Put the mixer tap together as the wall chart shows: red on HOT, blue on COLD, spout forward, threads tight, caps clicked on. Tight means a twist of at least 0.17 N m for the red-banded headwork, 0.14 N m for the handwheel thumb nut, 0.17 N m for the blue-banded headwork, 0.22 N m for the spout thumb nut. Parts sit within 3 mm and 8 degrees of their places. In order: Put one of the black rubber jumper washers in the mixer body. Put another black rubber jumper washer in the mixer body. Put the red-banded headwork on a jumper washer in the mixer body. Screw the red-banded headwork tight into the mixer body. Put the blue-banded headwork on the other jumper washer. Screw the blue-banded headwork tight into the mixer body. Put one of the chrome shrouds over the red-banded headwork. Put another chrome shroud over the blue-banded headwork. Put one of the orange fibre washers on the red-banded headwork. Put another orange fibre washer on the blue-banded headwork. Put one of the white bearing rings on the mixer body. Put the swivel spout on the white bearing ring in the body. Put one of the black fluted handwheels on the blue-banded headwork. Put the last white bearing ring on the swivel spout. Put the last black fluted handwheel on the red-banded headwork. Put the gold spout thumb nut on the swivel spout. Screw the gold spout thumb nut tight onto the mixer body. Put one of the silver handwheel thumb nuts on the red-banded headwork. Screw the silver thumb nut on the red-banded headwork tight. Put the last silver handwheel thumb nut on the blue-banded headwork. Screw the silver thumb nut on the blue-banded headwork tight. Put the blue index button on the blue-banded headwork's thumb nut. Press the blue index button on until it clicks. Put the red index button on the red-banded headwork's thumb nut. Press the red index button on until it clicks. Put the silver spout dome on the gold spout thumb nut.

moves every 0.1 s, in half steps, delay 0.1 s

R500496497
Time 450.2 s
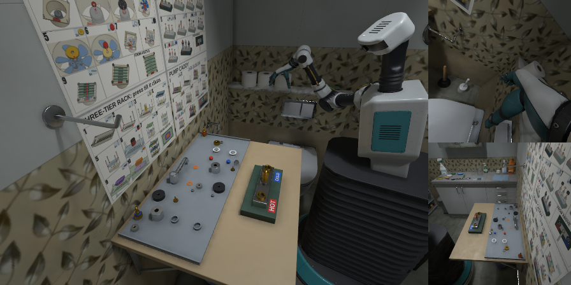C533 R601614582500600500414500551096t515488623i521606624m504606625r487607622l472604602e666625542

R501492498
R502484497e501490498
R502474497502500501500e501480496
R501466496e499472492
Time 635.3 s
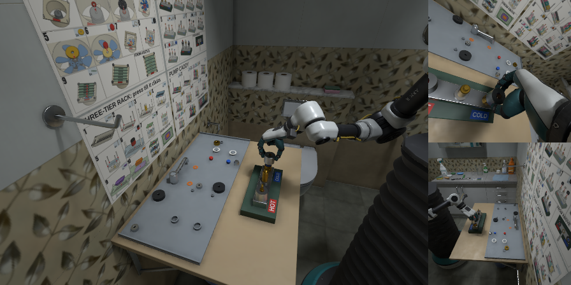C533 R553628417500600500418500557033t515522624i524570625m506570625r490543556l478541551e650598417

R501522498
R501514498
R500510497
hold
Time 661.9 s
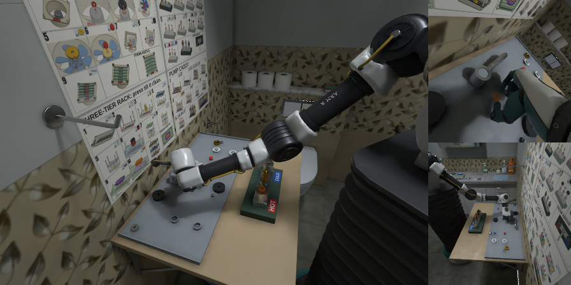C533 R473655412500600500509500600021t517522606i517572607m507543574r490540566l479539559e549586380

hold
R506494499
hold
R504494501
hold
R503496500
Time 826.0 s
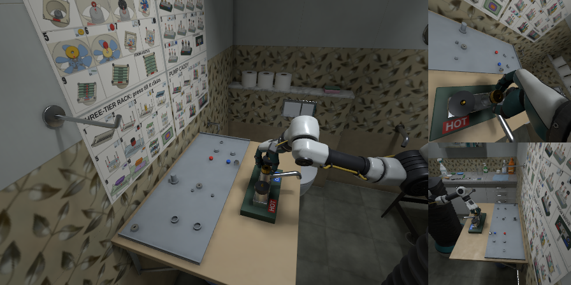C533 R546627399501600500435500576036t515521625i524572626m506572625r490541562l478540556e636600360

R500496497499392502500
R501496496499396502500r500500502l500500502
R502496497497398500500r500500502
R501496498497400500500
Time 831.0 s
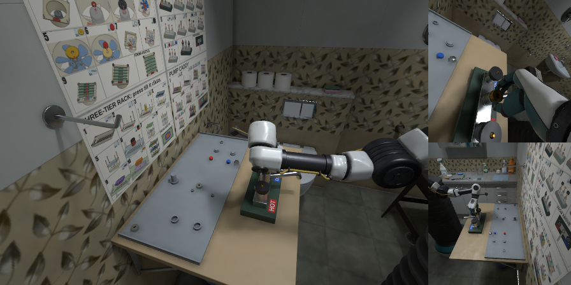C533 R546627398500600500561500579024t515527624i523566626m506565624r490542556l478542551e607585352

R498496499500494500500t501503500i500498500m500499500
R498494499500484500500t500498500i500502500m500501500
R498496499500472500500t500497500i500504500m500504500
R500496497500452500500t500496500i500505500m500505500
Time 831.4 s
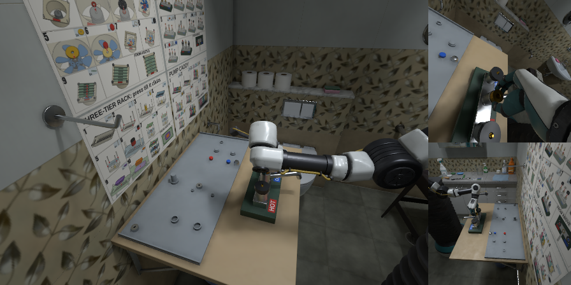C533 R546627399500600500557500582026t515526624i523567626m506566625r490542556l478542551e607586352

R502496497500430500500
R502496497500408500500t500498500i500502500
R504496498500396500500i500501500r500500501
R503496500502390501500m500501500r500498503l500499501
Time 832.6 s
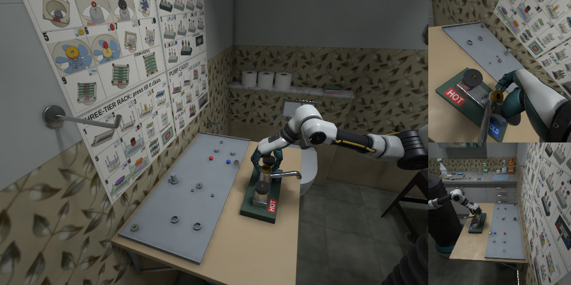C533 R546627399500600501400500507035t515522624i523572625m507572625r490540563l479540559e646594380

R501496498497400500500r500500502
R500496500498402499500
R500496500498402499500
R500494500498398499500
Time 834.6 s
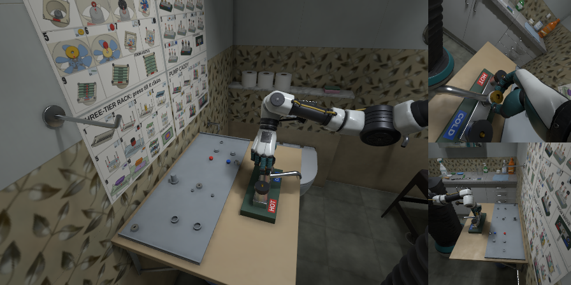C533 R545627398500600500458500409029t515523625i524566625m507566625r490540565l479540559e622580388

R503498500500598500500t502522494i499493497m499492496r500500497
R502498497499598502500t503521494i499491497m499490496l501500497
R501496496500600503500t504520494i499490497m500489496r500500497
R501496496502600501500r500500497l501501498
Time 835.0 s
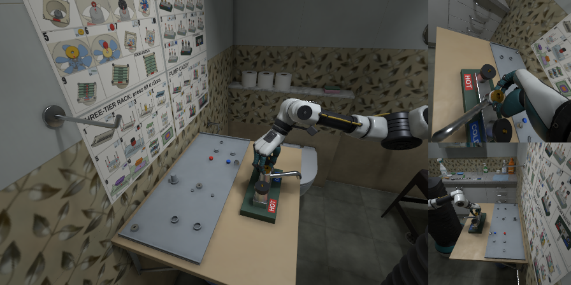C533 R546627399501600499409500458024t514527624i524566625m506566624r491540563l479540557e641587390

R499496494502602501500l500500498
R499496494502606501500r499500497l500500498
R500496497500606500500
R500496497500610500500r500501497l500501498
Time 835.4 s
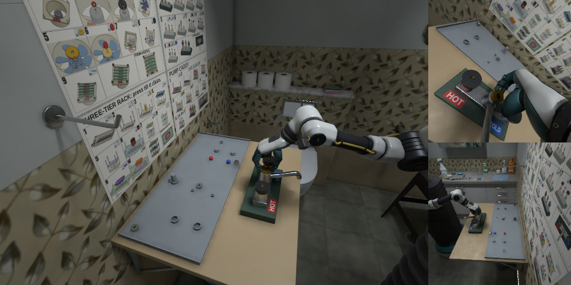C533 R546627399500600499405500532024t514527624i524566625m506566625r490540559l479540554e646596377

R500496497503612500500
R498496496501614498500
R498496496501612498500r499501499l500501498
R500496497501612498500
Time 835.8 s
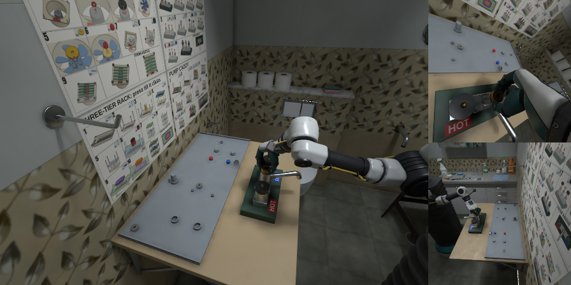C533 R546627399499600499458501591024t514527624i524566625m506565625r491541557l479541552e634600357

R500496497502612497500
R500496497501612498500t504520494r500501499
R500496497501610498500
R500496497500580497500
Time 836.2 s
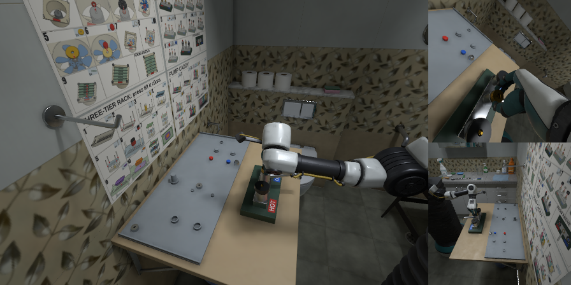C533 R546627399499600500538501593024t514527624i524566625m506565625r490542556l478542551e615592351

R500494497500536497500
hold
hold
Rt503513497i499493498m500494498
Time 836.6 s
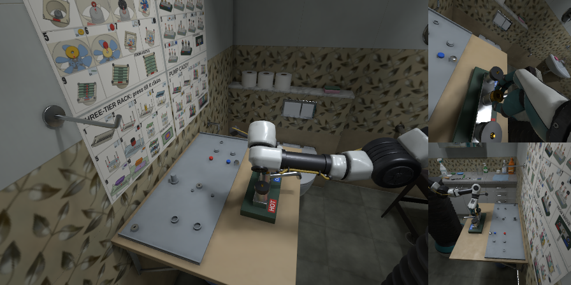C533 R546627399500600500560500580024t515527624i524566625m506565625r490542556l478542551e606585352

R500496497500496500500t500503500i500498500m500498500
R500496497500486500500t500498500i500502500m500501500
R501496498500472500500t500497500i500504500m500503500
R501496498500450500500t500496500m500504500
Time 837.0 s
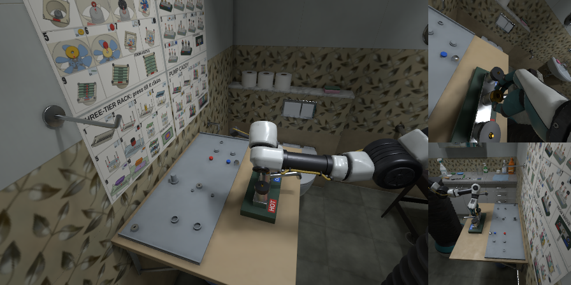C533 R546627399500600500555500584027t515525624i524568625m506567625r490542556l478542551e607586352

R501496498500430500500
R502498497502408501500
R504496498502396501500m500500499
R504496498502388501500m500501500r500500503l500499504
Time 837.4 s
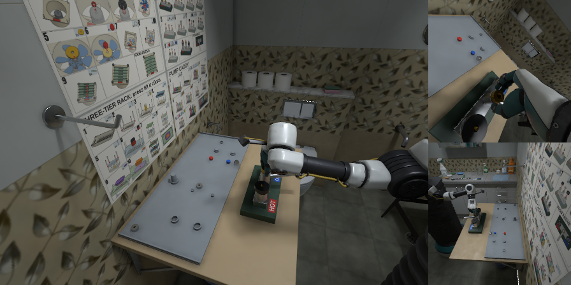C533 R545627398500600500500500600033t514522624i524570625m506570625r490542556l478542551e619594351

R501496498500388500500i500501500r500499504l500499503
R501498498500390500500m500502500r500500505l501498506
R501498498499390502500m500501500r500500504l500499503
R501498498499390502500t501500500r500500504l500500503
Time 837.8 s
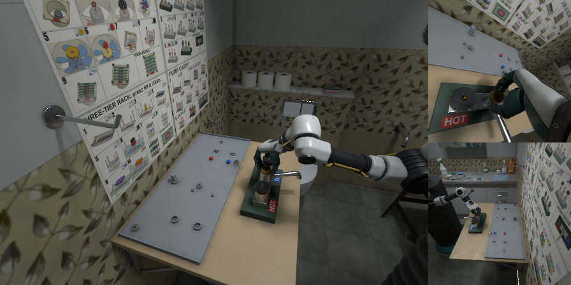C533 R546627399501600500427500568035t514522624i524571625m506571625r490542561l478540555e636600360

R501496498499394502500l500500502
R501496498499396502500r500500502
R501496498497396500500r500500502
R500496497497400500500l501500501
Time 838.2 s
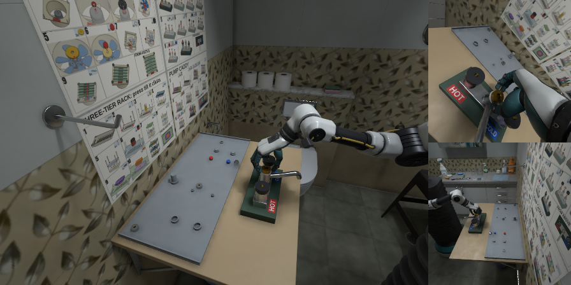C533 R546627399500600501400500497035t515522624i524571625m506572625r490542564l478540558e646594380

R500496497497400500500r500499501
R501496498498402499500r500499501
R500494500498400499500l500499501
R500496500498400499500
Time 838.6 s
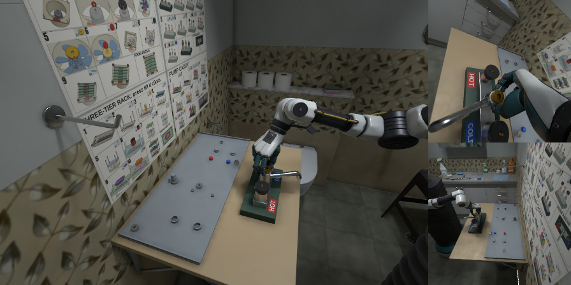C533 R546627399500600501428501431035t515522624i524571625m506572625r490541566l479540559e638586390

R501496498498398499500
R501494496498404499500
R502492494498440499500
R504492495498476499500
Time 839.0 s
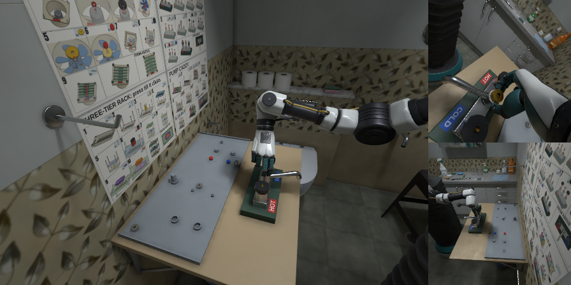C533 R545627399499600500489500401035t515522624i524571625m506572625r490541566l478539560e616577385

hold
hold
R502496497501500498500
hold
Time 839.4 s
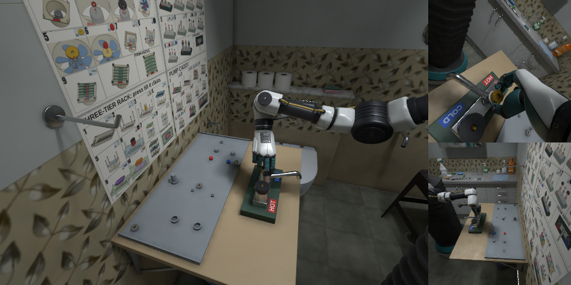C533 R546627399499600500493500400035t515522624i524571625m506572625r490541566l478539560e612575384

Rt500505500i500496500m500495500
R504496498500504500500
R504496498500510500500t499500500
R504496498500520500500t500499499i500496500m500496500
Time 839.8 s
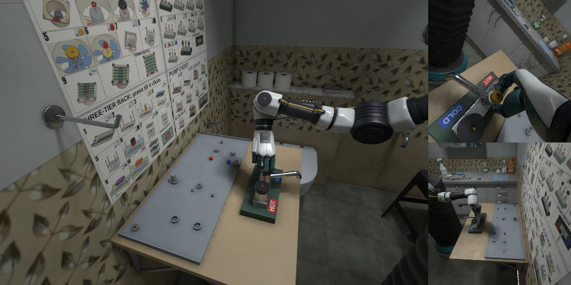C533 R546627399500600500491500400029t515524625i524568625m506568625r490541566l478539560e612575384

R502496497500538500500t500502499i500501500m501500500
R502498497500560500500t501510498i499498500m500497499r500500499l501501499
R503498500500580500500t502518496i499495498m500494497r500500497l501500497
R503498500499592502500t502522494i499491497m499490496
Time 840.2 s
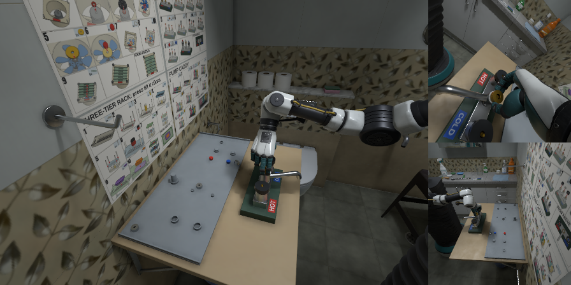C533 R546627399501600500458501409027t514525624i524567625m507567625r490541565l479539559e621580387

R502496497499598502500i499490497r500500497l501500497
R502496494502600501500t504518495m499490497r500500497l501500497
R502496494502598501500t505518495
R501496496499600502500r500500497l500500498
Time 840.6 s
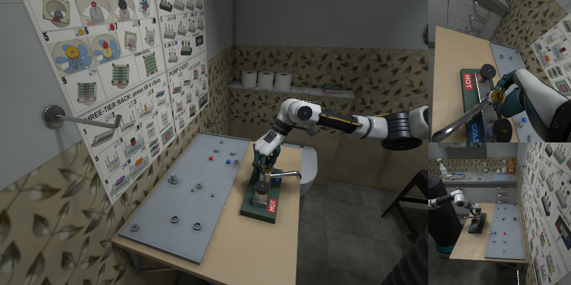C533 R546627399501600500413501451023t512528623i524567625m506566624r490540562l479539556e641587390

R501496496499600502500r500500497l500500498
R499496494502602501500
R499496494503606500500
R499496494501610498500t506519495r500501498l500501499
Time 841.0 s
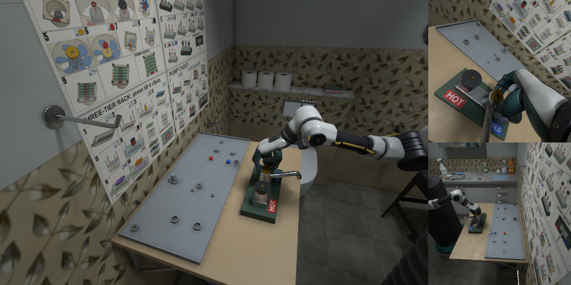C533 R546627399500600499405500531023t513528624i524567625m505565625r490540559l479539553e646596377

R498496496501612498500
R498496496501612498500
R498496496501614498500
R498496496501612498500i498490497r499501499l500501499
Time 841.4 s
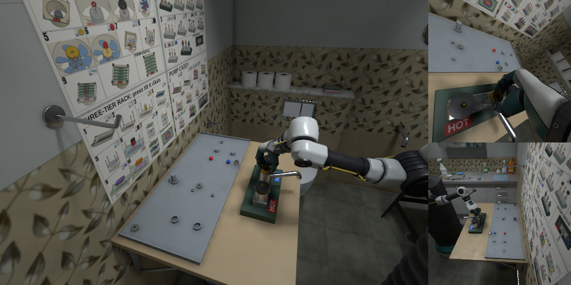C533 R546627399500600499458501591023t514528624i524567625m505565625r490541557l479540552e634600358

R498496496501614498500
R498496496501614498500
R498496496501612498500r500502499l500501499
R500496497501580498500
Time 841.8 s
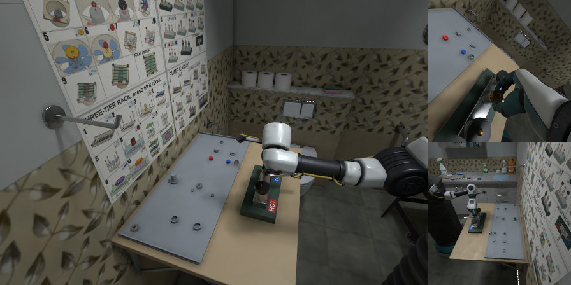C533 R546627399499600499538501592023t514528624i524567625m505565625r490542556l478541551e615592351

R500494497501536498500
hold
hold
Rt503512497i499493498m500495498
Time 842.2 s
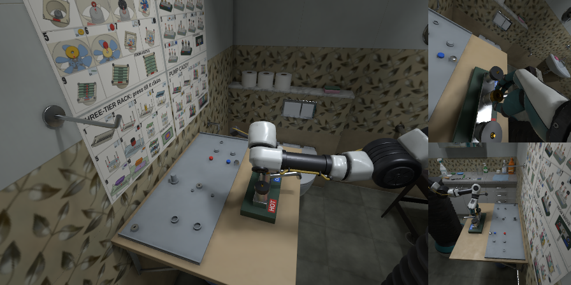C533 R546627398499600500561500580023t514528624i524567625m505565625r490543556l478542550e607585352

R498496499498494499500t501503500i500498500m500499500
R498496499500484497500t500498500i500502500m500502500
R501496498501472498500t500496500i500503500m500503500
R500496497500450500500i500504500m500504500
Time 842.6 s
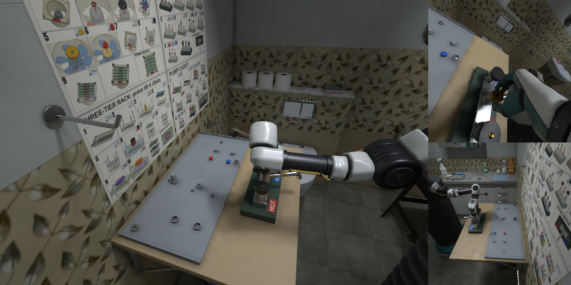C533 R546627399500600500554500584027t514526624i524569625m505567625r490543556l478542550e607586352

R501496498500430500500
R502496497500410500500t500499500i500499500
R504496498502396501500t500499500i500499500m500502500r500499501l500499501
R504496498502390501500t501498500m501502500r500499502l501497503
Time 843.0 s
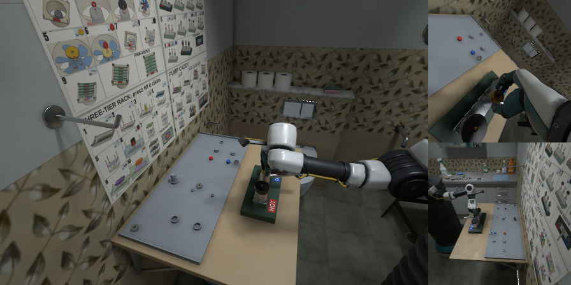C533 R545627399500600499501501600032t514523624i524571625m505570625r490543556l478542550e619594351

R501496498500388500500i500501500r500498506l500499504
R501496498500388500500r500499504l501499503
R501498498499390502500r500498506l501500506
R501498498499390502500i500501500r500499505
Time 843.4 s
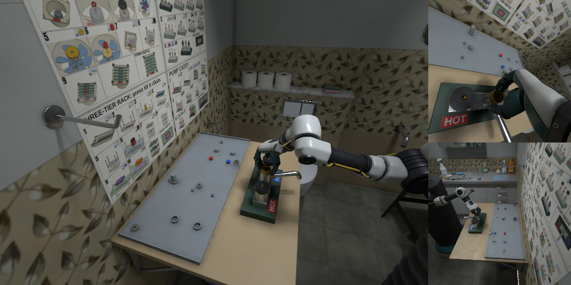C533 R546627399501600500435500576035t515522624i524571625m506572625r490541560l478540554e636600360

R500496497499392502500
R500496497499396502500l500500502
R501498498497398500500r500500501
R501496498497400500500
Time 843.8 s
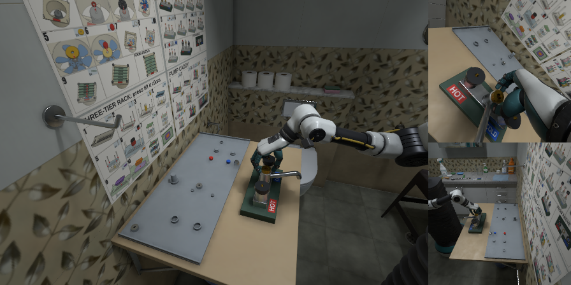C533 R546627399500600501400500506035t515522624i524572625m506572625r490540565l479539559e646594380

R500496500498402499500
R500496500498402499500
R498496499498400499500
R500494500498400499500
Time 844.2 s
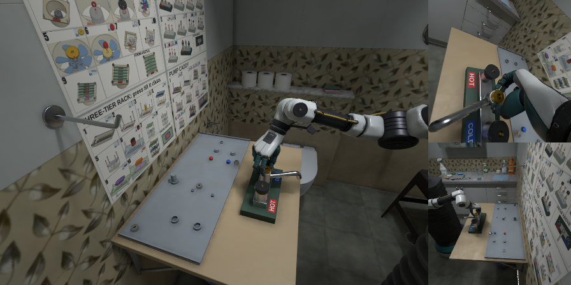C533 R546627399500600501428501431035t515522624i524572625m506572625r490540566l479539560e638586390

R500494497498398499500
R501494496498406499500
R502494494498438499500
hold
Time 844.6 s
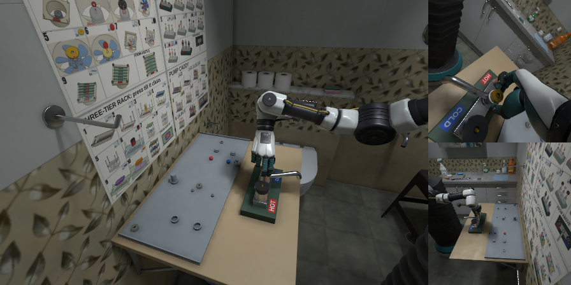C533 R545627399499600500488500401035t515522624i524572625m506572625r490540566l479539560e616577385

R507494497500496497500
R506494499
hold
Rt500504500i500496500m500495500
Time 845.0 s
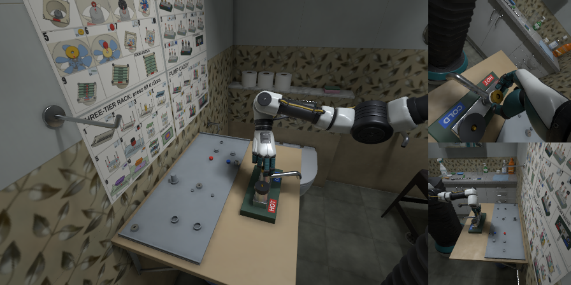C533 R546627399500600500493500400035t515522624i524572625m506572625r490540566l479539560e612575384

R501496496500502500500
R502496497500504500500i500496500m500495500
R504496498500514500500t500499500i500496500m500496500
R502496497500526500500i500496500
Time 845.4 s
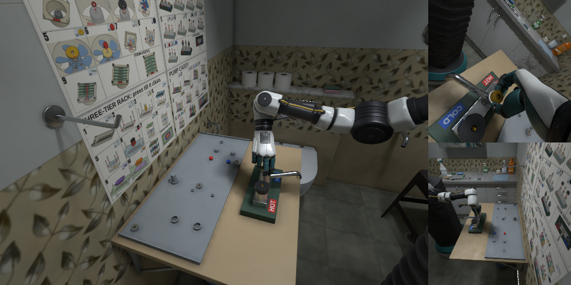C533 R546627399500600500491500400029t515523624i524568625m506567625r490540566l479539560e612575384

R502496497502546501500t501506499i500499500m500498499
R501496498502568501500t501513498i499497499m500495498r500500497l500500497
R503498500500586500500t502519496i499495498m500493497l501500497
R503498500499598502500t502519495i499492498m500491496r500500497
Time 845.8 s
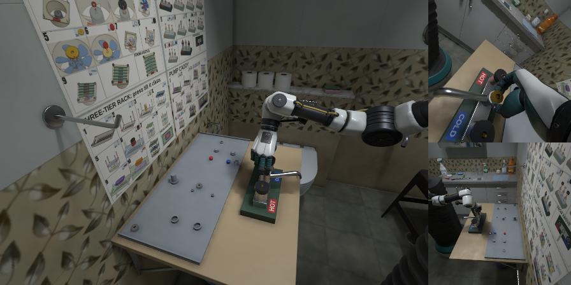C533 R546627399500600501453501412026t515525624i524566625m506566625r490540564l479539558e623580388

R502496497499598502500t502519495m499490496r500500497l501501498
R502496497499598502500t502518495i499491498m499489496l500500498
R501496496500598500500r500500497l500500498
R501496496502602501500r500500497l500500498
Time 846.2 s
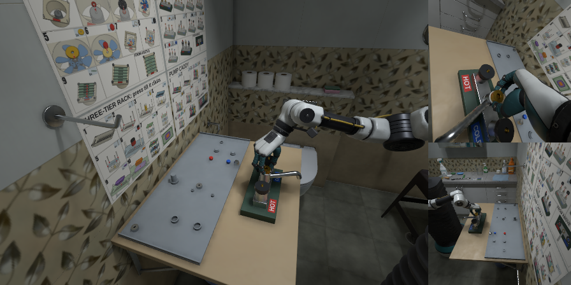C533 R546627399500600499406500465024t514527624i524565625m506566625r490540561l479540555e642587390

R500496497502604501500
R501496498500606500500i498493498r500501497l500501498
R501496498501606498500
R500496497501610498500
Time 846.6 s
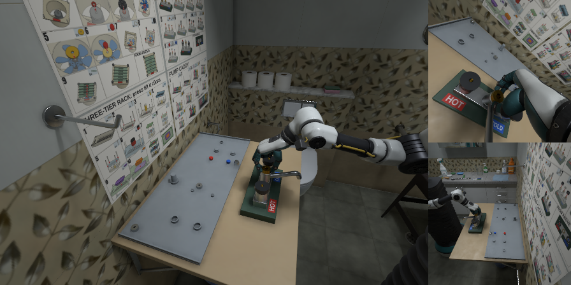C533 R546627399499600498408500539024t514527624i524565625m506566625r490541558l479540553e645597375

R500496497502612497500i499492497r499501499l500501498
R502496497502614497500
R502496497502612497500
R501496496501614498500r500502499
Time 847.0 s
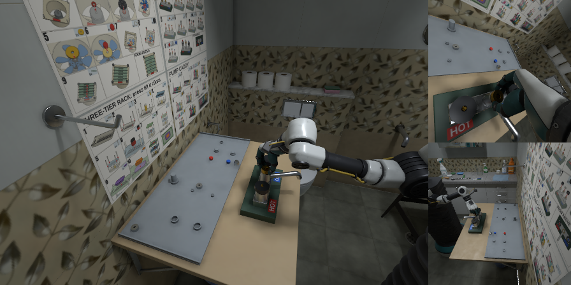C533 R546627399499600499465501594024t515527624i524565625m506566625r490542557l478541551e632599356

R501496496501614498500
R501496496500612497500
R502494497500602497500
R502494497500562497500
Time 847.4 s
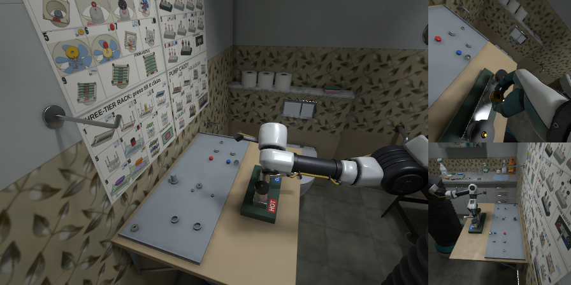C533 R546627399499600500545501589024t514527624i524565624m506566625r490543556l478541551e613590351

R502494497500522497500
hold
hold
hold
